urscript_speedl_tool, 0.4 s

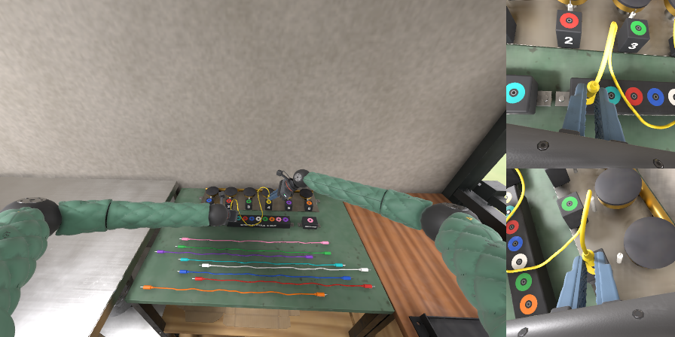R 97 719 745, -66 73 16, 24 0 97, 11. L -111 730 634, 14 74 66, 98 0 -21, 11. Base. Camera 812, 0 58 81, 100 0 0

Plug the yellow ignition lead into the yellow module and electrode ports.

speedl(in_tool([-0.006, 0.001, 0.000, 0.00, 0.00, 0.00]), a=5) # right
rq_move(255) # right
speedl(in_tool([-0.002, 0.001, 0.005, 0.00, 0.00, 0.00]), a=5) # left
rq_move(255) # left
set_base([0.000, 0.000, 0.000])
